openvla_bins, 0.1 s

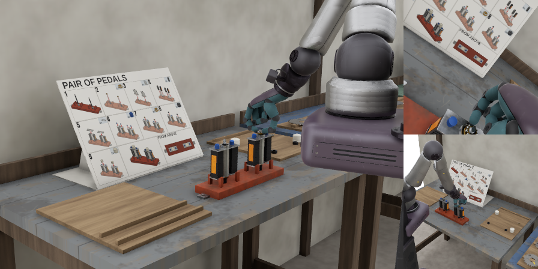R 158 0 1436, -4 98 20, -74 -16 66, 6, tips 17 32 107, 19 61 108, 6 45 63, -10 43 56, -22 42 51. Base. Camera 1261, 1 -97 -24

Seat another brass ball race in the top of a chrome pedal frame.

128 129 128 128 128 128 0 128 128 128 128 128 128 128 128 128 128 128 128 128 128 128 128 128 128
